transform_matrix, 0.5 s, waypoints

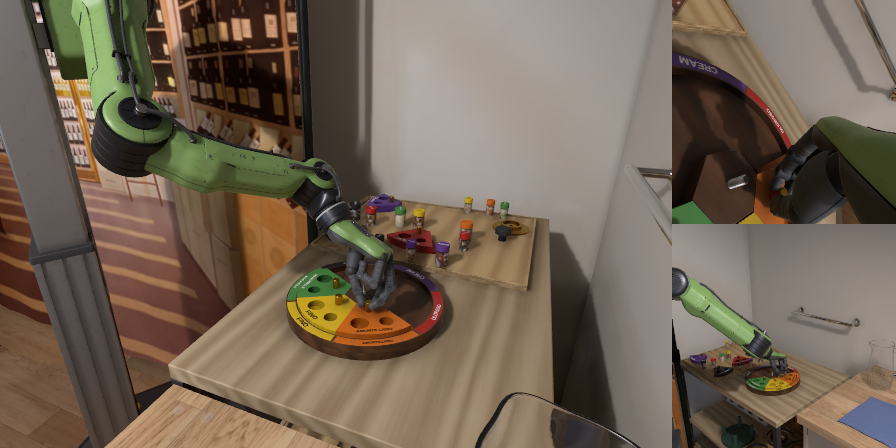R 320 -573 50, -24 -28 -93, 64 -77 7, 4, tips 14 36 124, 24 54 126, 6 56 125, -10 43 55. Base. Camera -41 -1064 444, 48 79 -38, 85 -53 -2
matrix: 0.735 0.636 -0.236 0.320 0.577 -0.769 -0.276 -0.573 -0.357 0.066 -0.932 0.050; gripper: 0.004; thumb: 0.014 0.036 0.124; index: 0.024 0.054 0.126; middle: 0.006 0.056 0.125; ring: -0.010 0.043 0.055
base: 0.000 0.000 0.000

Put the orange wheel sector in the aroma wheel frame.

matrix: 0.734 0.636 -0.236 0.320 0.577 -0.769 -0.276 -0.572 -0.357 0.066 -0.932 0.052; gripper: 0.010; thumb: 0.014 0.033 0.124; index: 0.024 0.058 0.126; middle: 0.006 0.060 0.126
